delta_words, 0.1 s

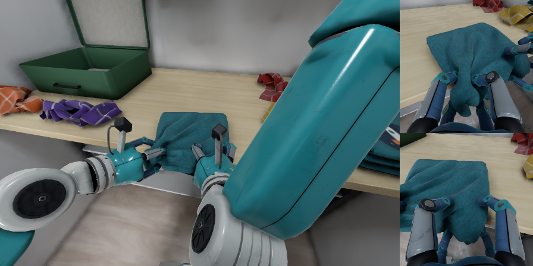R 30 279 219, -2 50 87, 72 61 -34, 62, tips 0 -39 123, 36 0 123, 0 36 123, -37 0 123. L -102 281 236, 51 47 72, 77 -62 -13, 8, tips 0 13 120, 12 0 121, 0 -9 124, -8 0 124. Base. Head 5 42. Camera 1092, 0 67 74, 100 0 0

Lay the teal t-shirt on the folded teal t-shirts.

R right 0 close 9t500505500i495500500m500495500r505500500 L right 0 close 8t500481487i469500474m500538464r539500463 B500500500 E500499
